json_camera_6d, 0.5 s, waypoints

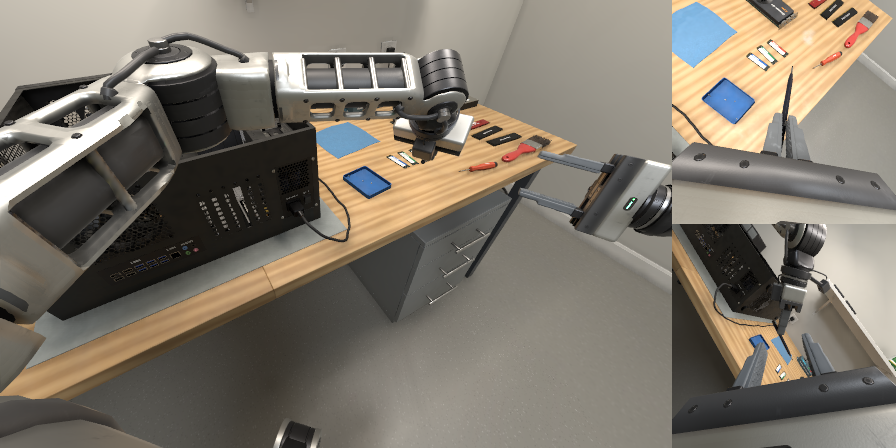R 313 -75 413, -83 -39 39, 22 -88 -42, 50. L 180 -141 523, 27 13 95, 89 34 -30, 7. Camera 409, 0 -70 -71
{"right": {"position": [0.313, -0.075, 0.413], "rotation": [-0.509, 0.265, -0.819, 0.220, -0.880, -0.422], "gripper": 0.050}, "left": {"position": [0.180, -0.141, 0.523], "rotation": [0.361, -0.932, 0.019, 0.891, 0.339, -0.301], "gripper": 0.007}}

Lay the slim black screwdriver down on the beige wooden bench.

{"right": {"position": [0.338, -0.064, 0.402], "rotation": [-0.506, 0.266, -0.820, 0.220, -0.880, -0.421], "gripper": 0.050}, "left": {"position": [0.240, -0.101, 0.623], "rotation": [0.201, -0.963, -0.181, 0.943, 0.241, -0.231], "gripper": 0.000}}
